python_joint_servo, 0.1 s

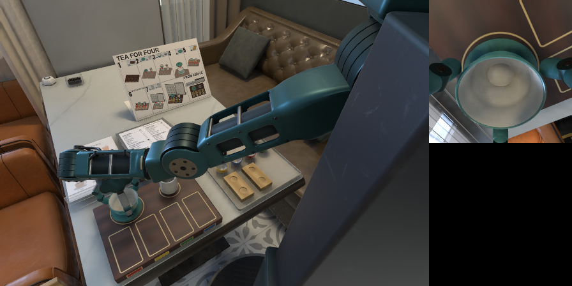R joints -93 50 32 -37 -98 -67, 119 512 82, 0 0 -100, -94 34 0, 89, tips 0 -53 152, 46 26 152, -46 26 152. Torso joints 694. Base. Camera -259 191 726, 72 8 -69, 13 -99 2
arm.servo_j([-1.622, 0.869, 0.560, -0.642, -1.709, -1.176])
arm.gripper.move(0.089)
arm.move_thumb(0.000, -0.053, 0.152)
arm.move_index(0.046, 0.026, 0.152)
arm.move_middle(-0.046, 0.026, 0.152)
torso.move(0.694)
base.move(0.000, 0.000, 0.000)

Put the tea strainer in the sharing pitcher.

arm.gripper.move(0.092)
arm.move_thumb(0.000, -0.054, 0.152)
arm.move_index(0.047, 0.027, 0.152)
arm.move_middle(-0.047, 0.028, 0.152)
